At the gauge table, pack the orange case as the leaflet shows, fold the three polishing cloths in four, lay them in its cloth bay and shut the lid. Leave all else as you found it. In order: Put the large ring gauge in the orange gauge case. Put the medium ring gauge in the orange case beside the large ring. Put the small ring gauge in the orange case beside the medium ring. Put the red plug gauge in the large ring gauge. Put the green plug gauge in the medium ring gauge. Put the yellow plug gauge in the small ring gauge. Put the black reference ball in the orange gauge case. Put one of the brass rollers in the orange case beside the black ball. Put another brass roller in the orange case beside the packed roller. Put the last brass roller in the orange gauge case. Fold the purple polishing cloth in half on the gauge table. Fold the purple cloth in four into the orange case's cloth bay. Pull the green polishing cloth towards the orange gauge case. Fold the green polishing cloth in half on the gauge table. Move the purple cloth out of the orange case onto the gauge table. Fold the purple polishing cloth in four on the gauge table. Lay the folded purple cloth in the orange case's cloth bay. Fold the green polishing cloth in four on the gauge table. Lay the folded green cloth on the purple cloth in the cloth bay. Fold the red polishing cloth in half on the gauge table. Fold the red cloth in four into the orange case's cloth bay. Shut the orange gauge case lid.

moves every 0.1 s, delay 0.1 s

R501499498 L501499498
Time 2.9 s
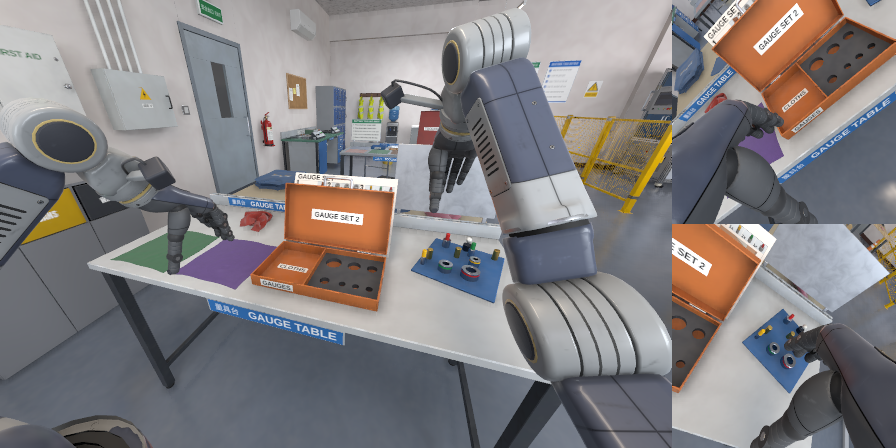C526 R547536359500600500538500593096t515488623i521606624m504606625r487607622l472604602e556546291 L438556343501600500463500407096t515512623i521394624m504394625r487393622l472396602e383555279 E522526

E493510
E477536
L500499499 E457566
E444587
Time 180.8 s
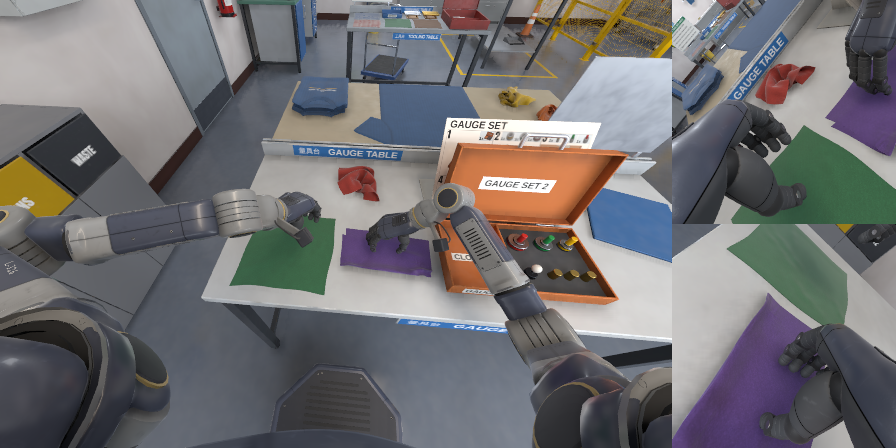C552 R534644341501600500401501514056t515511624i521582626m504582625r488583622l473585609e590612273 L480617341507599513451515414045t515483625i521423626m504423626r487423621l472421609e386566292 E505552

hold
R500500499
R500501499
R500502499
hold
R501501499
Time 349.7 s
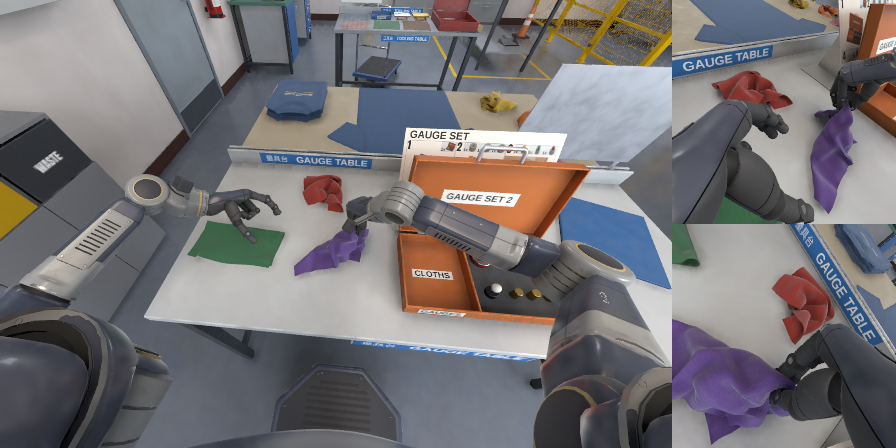C552 R512633352500600500451500587000t514537625i525548625m506550626r490543556l478542551e596587292 L454615341563571468455500411079t515502624i523409625m506406625r490460566l479461559e379586262 E505552

R493500502 L513506491506512508500t500488500i500511500m500512500
R493500502500500500500 L513506491506513508500t500486500i500511500m500512500
R494500502 L513505491506512508500t500488500i500512500m500512500e501491515
R494500502 L512505492506511508500t500490500i500505500m500512500
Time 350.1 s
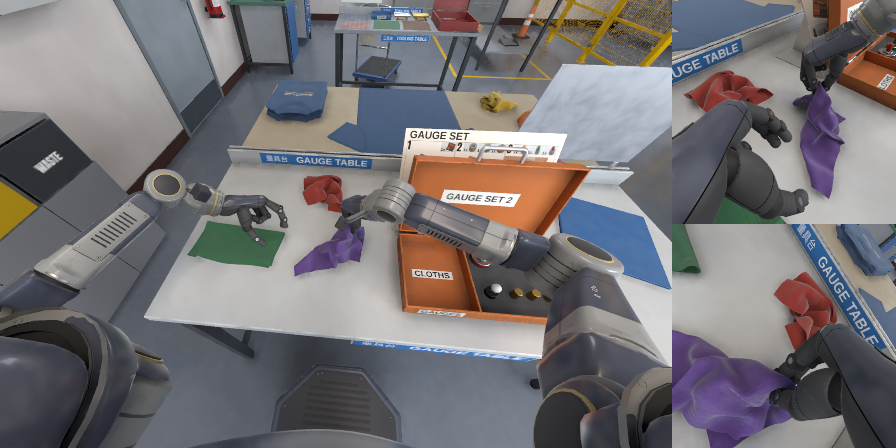C552 R508634353500600500451500587000t514537625i525548625m506550626r490543556l478542551e593586295 L459619337547580464439500421051t515487624i523422626m506420625r490460566l479461559e380584268 E505552

R494500502 L512506492507511508500t500491500i500506500m500505500
R494500502 L511506491507512507500t500497500m500504500
R494500502 L510505492507511507500t500497500
R494501501 L510505492508511507500t501498499i500502499m500503499
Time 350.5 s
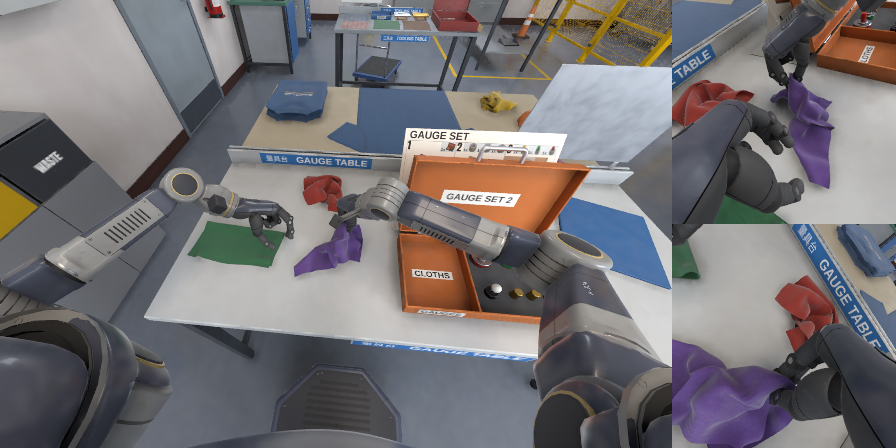C552 R505634354500600500451500587000t514537625i525548625m506550626r490543556l478542551e591586297 L463622334531589465426500433034t515478624i523429626m506429625r490460566l479461559e380581273 E505552

R495501501 L510505492508511506500t501490498i500505499m500506499r500500498l500500498
R495502501 L510506492509511506500t500498500i500502500m500501500r499500500l501500500e502495509
R494502502 L510506492510511506500t500494499i500503499m500502499r500500499l500500499e501494508
R495503502 L509505492510511505500t500504501i500497501m500497501r500500501l500500501
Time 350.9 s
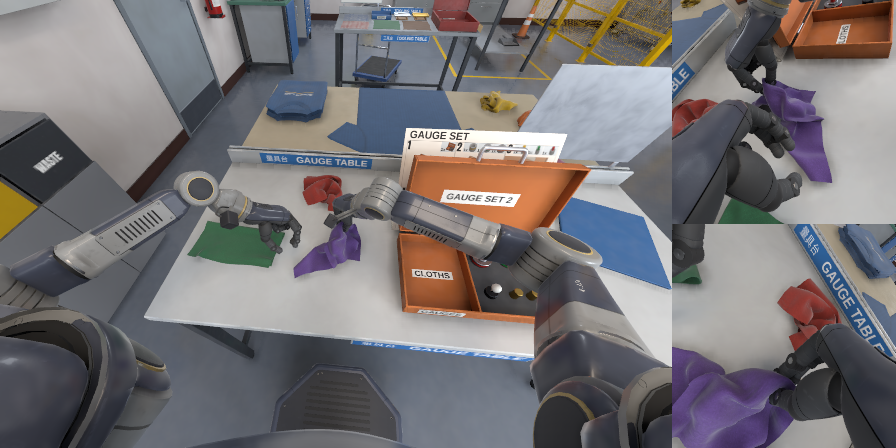C552 R502635356500600500451500587000t514537625i525548625m506550626r490543556l478542551e587586299 L467625331515596475414500448025t515473624i523433625m506432625r490460565l479461559e381578278 E505552

R495504501 L508505492510510505500l500500501
R495505501 L508505492510510505500r500500501
R495505501 L507505492510511505500i500499500
R496505500 L506505493510510504500
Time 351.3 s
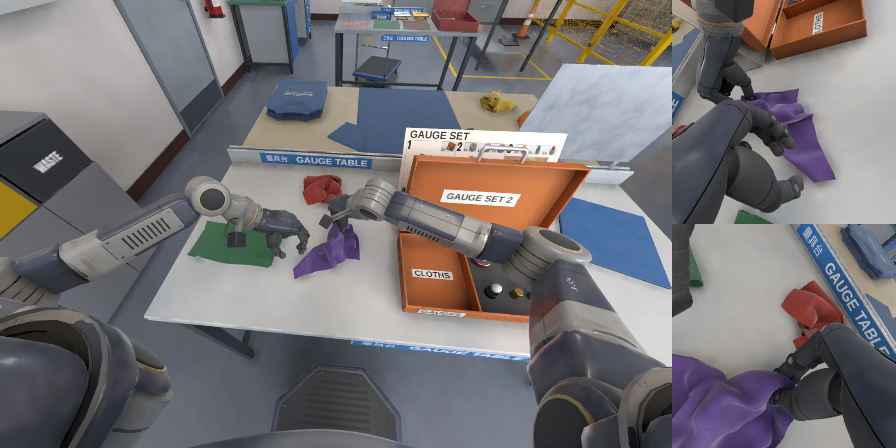C552 R500637357500600500451500587000t514537625i525548625m506550626r490543556l478542551e586587300 L470627329506599487408500461030t515476624i523430626m506430625r490460566l478461559e381578279 E505552

R497504500 L505504494509508503500
R497503500 L503503495507506502500
R498502500 L502502497505504502500
hold
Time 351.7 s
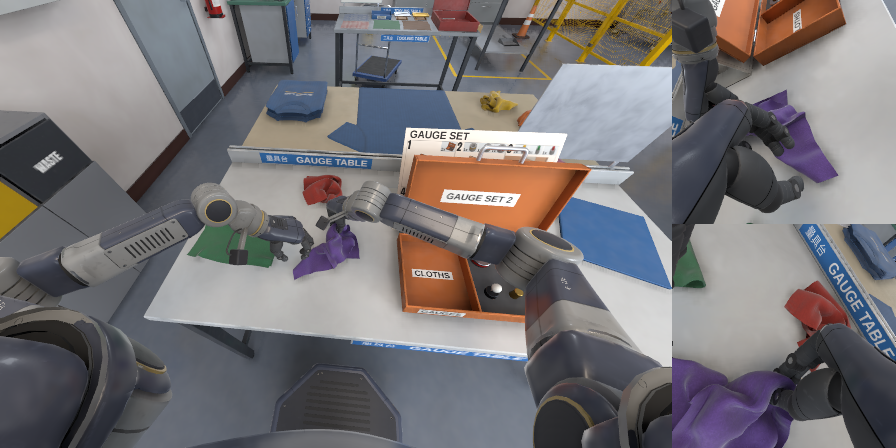C552 R499639357500600500451500587000t514537625i525548625m506550626r490543556l478542551e584588300 L471629327500600500404500473031t515476624i523430625m506430625r490460566l479461560e382578279 E505552

hold
hold
Rt506537482i494485493m498484490r500500501l500500501
Rt503519492i498499498m499498496r500500503
Rt502495499i500514501m500515500r500498508l500499504
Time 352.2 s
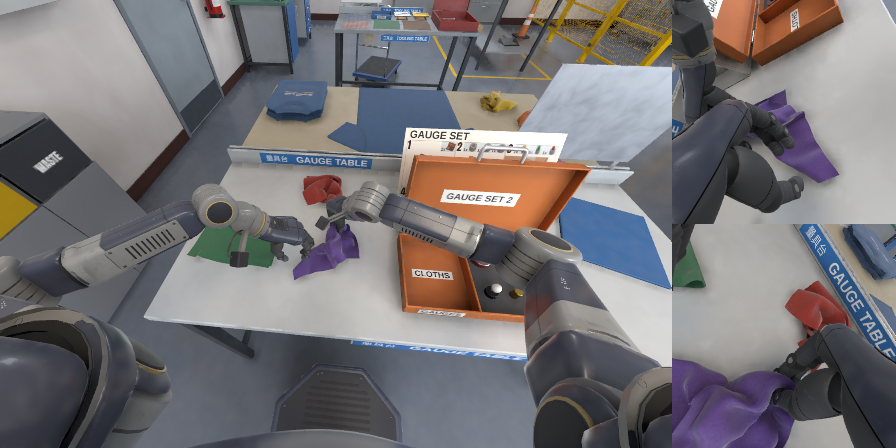C552 R499639357500600500451500587000t513537625i524549625m506550626r490542556l478542551e583588300 L471630327500600500404500473031t515476624i523430625m506430625r490460566l479461560e382578279 E505552

Rt501486499i501519500m500519500l501498505
Rt501482500i499518500m500520500r500499504
Rt500487500i499512499m500511500r500500502
Rt500496500i499504500m500503500r500500502l500500502
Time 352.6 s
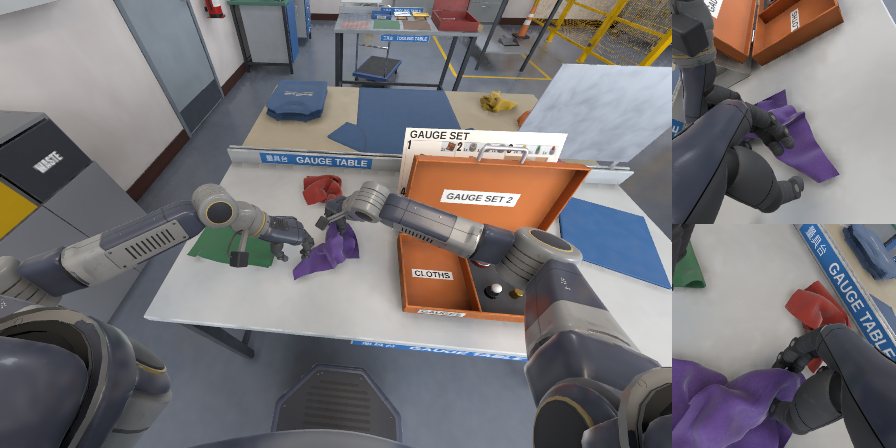C552 R499639357500600500451500587029t515525624i524568626m506570625r490541563l478540556e583588300 L471630327500600500404500473031t515476624i523430625m506430625r490460566l479461560e382578279 E505552

hold
Rt500501500r500500502l500500502
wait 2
Rl500500501
hold
Rl501499501
R501495498
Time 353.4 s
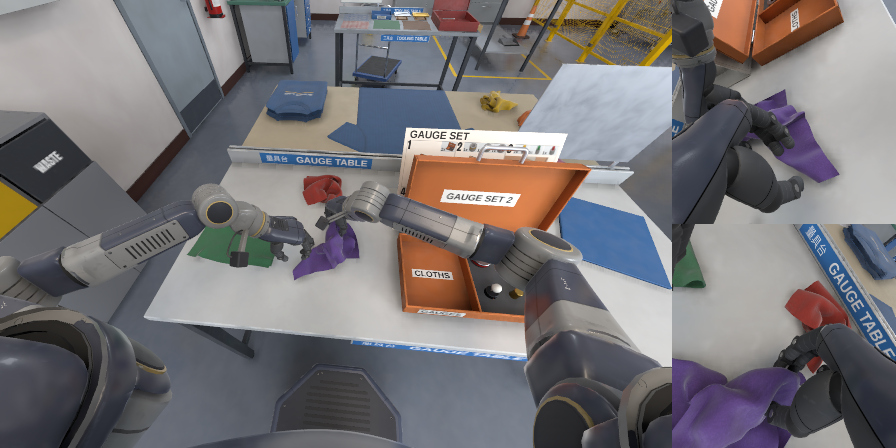C552 R499639357500600500451500587032t515523624i524570626m506570625r490541566l478540559e583588300 L471630327500600500404500473031t515476624i523430625m506430625r490460566l479461560e382578279 E505552

R501488498
R503481497499501500500e502488504
R505477495499503500500e504486504
R508477492500505500500
